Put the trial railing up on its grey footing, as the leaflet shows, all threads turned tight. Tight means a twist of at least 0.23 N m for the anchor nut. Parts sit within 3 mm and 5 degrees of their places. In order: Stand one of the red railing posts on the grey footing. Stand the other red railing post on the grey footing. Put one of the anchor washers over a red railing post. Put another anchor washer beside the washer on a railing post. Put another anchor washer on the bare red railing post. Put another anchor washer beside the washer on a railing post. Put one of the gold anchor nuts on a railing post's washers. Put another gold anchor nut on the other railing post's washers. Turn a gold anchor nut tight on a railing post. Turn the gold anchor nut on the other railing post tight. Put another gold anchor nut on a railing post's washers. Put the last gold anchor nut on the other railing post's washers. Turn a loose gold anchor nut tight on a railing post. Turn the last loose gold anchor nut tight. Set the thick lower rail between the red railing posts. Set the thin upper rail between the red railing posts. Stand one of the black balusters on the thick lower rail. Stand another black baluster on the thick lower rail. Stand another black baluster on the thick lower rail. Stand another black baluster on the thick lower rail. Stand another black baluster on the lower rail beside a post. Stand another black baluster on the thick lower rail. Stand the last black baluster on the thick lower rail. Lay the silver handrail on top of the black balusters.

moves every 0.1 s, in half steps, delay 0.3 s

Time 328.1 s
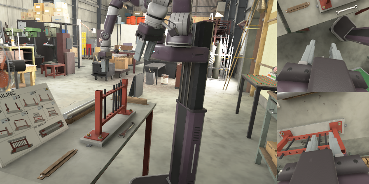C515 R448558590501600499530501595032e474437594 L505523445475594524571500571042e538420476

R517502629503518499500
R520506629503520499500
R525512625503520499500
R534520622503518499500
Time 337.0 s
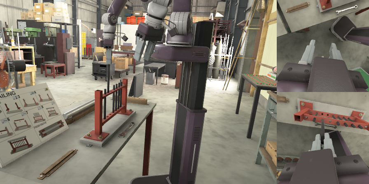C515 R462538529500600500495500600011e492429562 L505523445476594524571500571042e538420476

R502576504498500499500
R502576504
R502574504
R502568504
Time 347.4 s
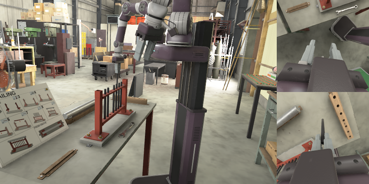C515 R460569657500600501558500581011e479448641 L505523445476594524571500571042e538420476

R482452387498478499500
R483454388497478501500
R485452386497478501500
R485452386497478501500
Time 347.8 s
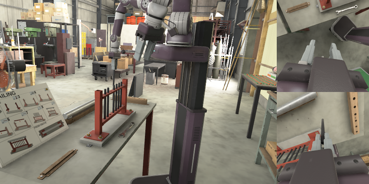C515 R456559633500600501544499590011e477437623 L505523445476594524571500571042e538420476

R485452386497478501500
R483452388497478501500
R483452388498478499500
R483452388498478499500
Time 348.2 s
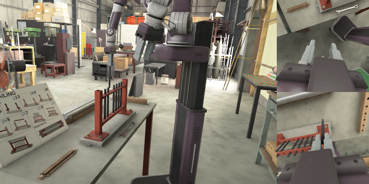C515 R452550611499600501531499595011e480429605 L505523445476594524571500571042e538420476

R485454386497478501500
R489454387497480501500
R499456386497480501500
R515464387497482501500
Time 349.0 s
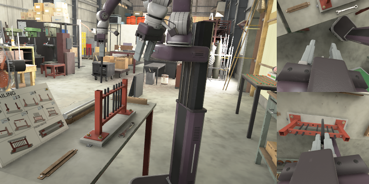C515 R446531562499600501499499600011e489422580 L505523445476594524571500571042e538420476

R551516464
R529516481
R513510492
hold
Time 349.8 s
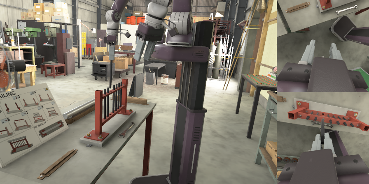C515 R464533538499600500494500600011e496423569 L505523445476594524571500571042e538420477

R503498507
R503498507
hold
hold
R502506504
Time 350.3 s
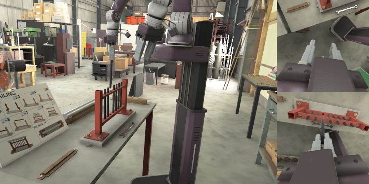C515 R464533538499600500494500600011e496423569 L505523444476594524571500571042e538420476

R504514505501500498500
R502516504
R502514504499500497500
R502512504
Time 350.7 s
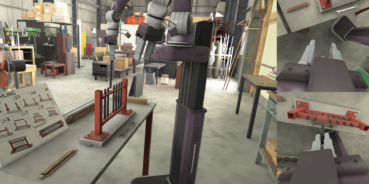C515 R465533538499600500494500600011e496423569 L505523445476594524571500571042e538420476

R502512504
R502520504
R502532504
R503552502
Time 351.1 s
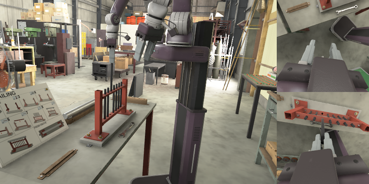C515 R465538539501600500494500600011e494425567 L505523444476594524571500571042e538420476

R503568502
R502576504
R502576504
R502574504
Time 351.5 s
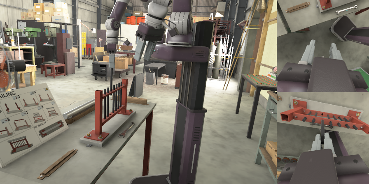C515 R465546539501600500494500600011e491430564 L505523445475594524571500571042e538420476

R502566504
R502550504
R502534504
R502516504
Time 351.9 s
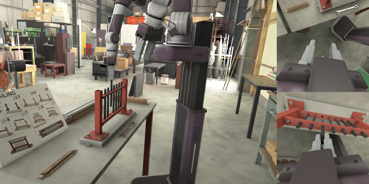C515 R465563539501600500494500600011e485443558 L505523444476594524571500571042e538420477

hold
hold
hold
R503502502
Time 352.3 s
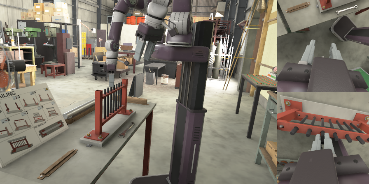C515 R465572539501600500494500600011e482450556 L505523444476594524571500571042e538420477

R503506502
R501506503
R501506503
R501506503
R502508501
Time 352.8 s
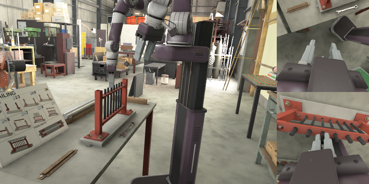C515 R465573539501600500494500600011e482451556 L505523445476594524571500571042e538420477

R503508502
R502506504
R501506503
R501506503
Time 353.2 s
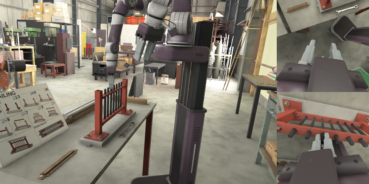C515 R465575539501600500494500600011e481453555 L505523445476594524571500571042e538420477

R502506504
R503506502
R501498503
R501498503
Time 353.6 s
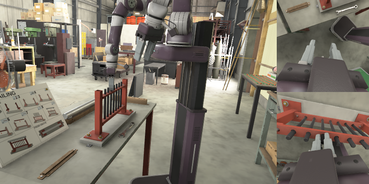C515 R465577539501600500494500600011e481455555 L505523444476594524571500571042e538420477

hold
hold
hold
hold
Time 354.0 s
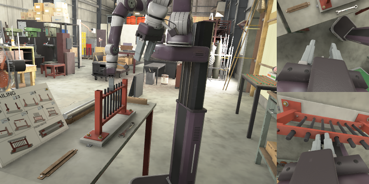C515 R464577539501600500494500600011e481455555 L505523445476594524571500571042e538420476

R502498504500500500513
hold
hold
hold
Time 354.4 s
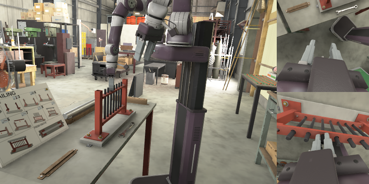C515 R465577539501600500494500600011e481455555 L505523445476594524571500571042e538420477

hold
hold
hold
R502472501
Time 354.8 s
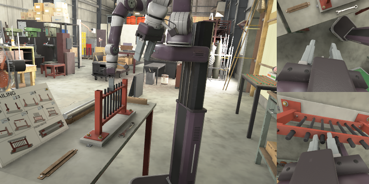C515 R465577539501600500494500600024e481455555 L505523445476594524571500571042e538420476

R495450504500498500540
R462458518500482500540
R423480533500464500537
R400500541500456500500
R392510546500454500500
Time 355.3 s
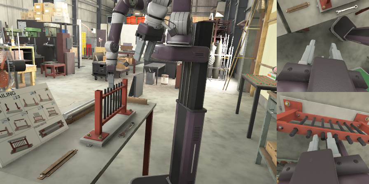C515 R464572539501600500493500600029e482450556 L505523444476594524571500571042e538420476

R396514551501452503500
R402514560501450503500
R412514574501448503500
R423516586501448503500
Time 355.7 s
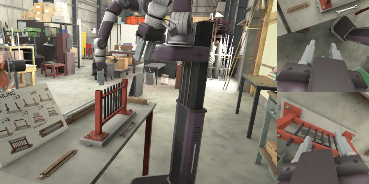C515 R444571547502600500463501593066e472453565 L505523445475594524571500571042e538420477

R436516596501450503500
R444516605501452503500
R454522609501452503500
R460530603501454503500
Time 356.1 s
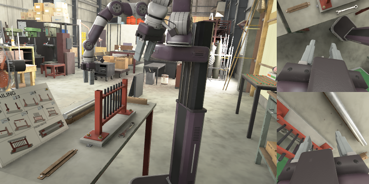C515 R424574562502600500430501572066e461461576 L505523444475594524571500571042e538420477

R470540584501464503500
R479546563502474501500
R489540538503484502500
R496532517
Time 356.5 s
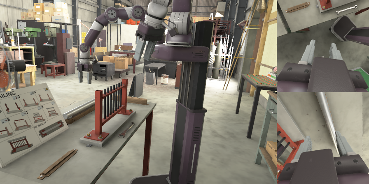C515 R413579584501600499409501542066e455468591 L505523445475594524571500571042e538420476

R501516503501498503500
R502504501
hold
hold
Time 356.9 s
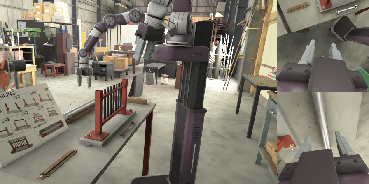C515 R410588593501600500404501529066e453478596 L505523445476594524571500571042e538420476

hold
hold
R503498499
R501498498
hold
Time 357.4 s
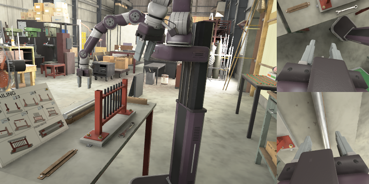C515 R410589593500600500404500529066e453478596 L505523445476594524571500571042e538420476

hold
hold
R503522502
R505548503
R507564504
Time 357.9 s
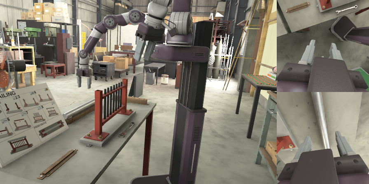C515 R410589593500600500404500529066e453478596 L505523445476594524571500571042e538420476

R506572506
R506574506
R507572504
R505560503
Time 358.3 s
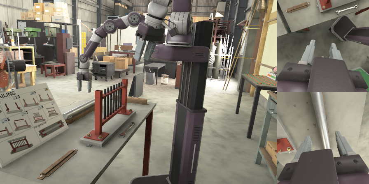C515 R410596593500600500404500529066e453487596 L505523445475594524571500571042e538420476

R505550503
R503546502
R502546501
R502540501
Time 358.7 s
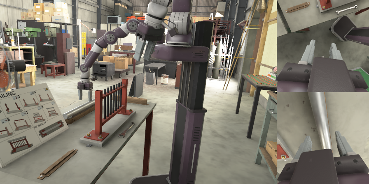C515 R411614594501600500404501529066e455504597 L505523445476594524571500571042e538420477

R503530502
R502514501
hold
R502500501
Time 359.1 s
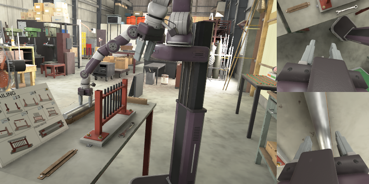C515 R411624594501600500404501529066e459517597 L505523445476594524571500571042e538420476

R502500501500500500460
R502498501500500500460
R502496501500500500460
R504498501500500500490
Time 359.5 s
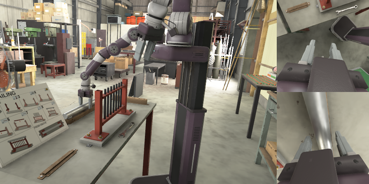C515 R411626594500600500404500529066e461521597 L505523445476594524571500571042e538420476

R504498501500500500490
R504498501500500500490
hold
hold
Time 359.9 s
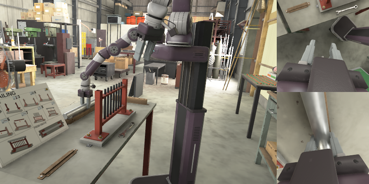C515 R411626594500600500404500529037e461521597 L505523445476594524571500571042e538420476

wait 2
R502470501
R504438498
R513406484
R528390468
R542390451
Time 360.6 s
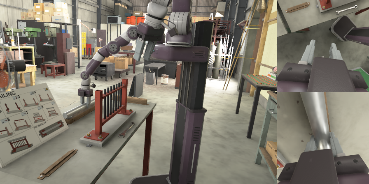C515 R411623594499600500404500529037e459518597 L505523445476594524571500571042e538420477

R553396439
R558402435
R555404436
R555404436
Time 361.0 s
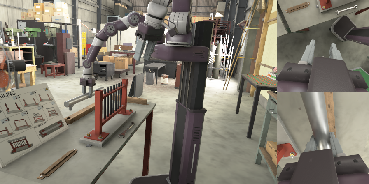C515 R418602586499600500404499530037e455489592 L505523445476594524571500571042e538420477

R557404437
R557404437
R556406438
R551414442
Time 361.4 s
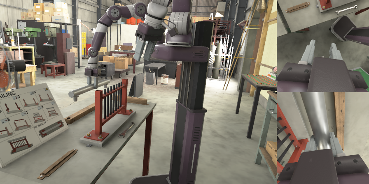C515 R431582571500600500405500530037e460466582 L505523445476594524571500571042e538420476

R542428451
R531446465
R519462479
R508476491
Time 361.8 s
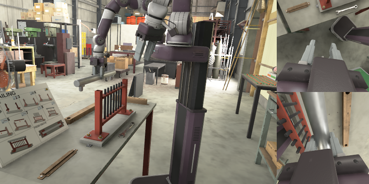C515 R443564558500600501404500530037e471448574 L505523444476594524571500571042e538420476

hold
hold
hold
R522494496
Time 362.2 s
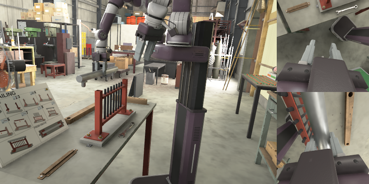C515 R446558554501600501404500529037e477441571 L505523445476594524571500571042e538420476

R544494491
R555492489
R559494487
R559494487
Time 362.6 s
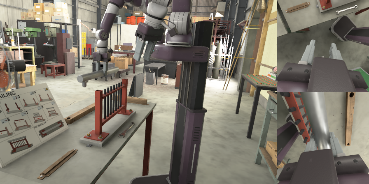C515 R449558553500600500404500529037e477441571 L505523445476594524571500571042e538420476

R557494487499498497500
R545494490
R535496494
R519496501
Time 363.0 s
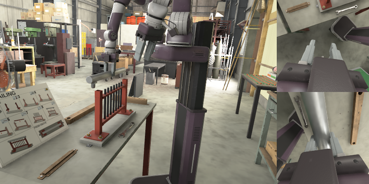C515 R461558550500600500404500529037e484438567 L505523444476594524571500571042e538420476

hold
R502492501
hold
hold
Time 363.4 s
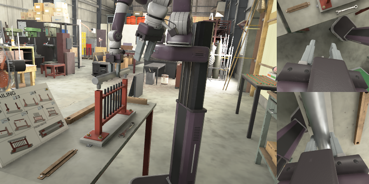C515 R467558548501600500404501529037e487437565 L505523444476594524571500571042e538420476

R502498504
R502502504
R501504503
R502504501
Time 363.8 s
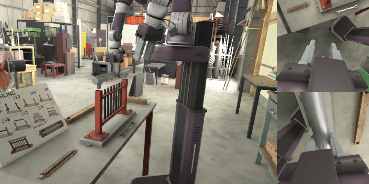C515 R467558548501600500404501529037e487437565 L505523445476594524571500571042e538420476

R503506502
R503504502
R502502504
R502504504
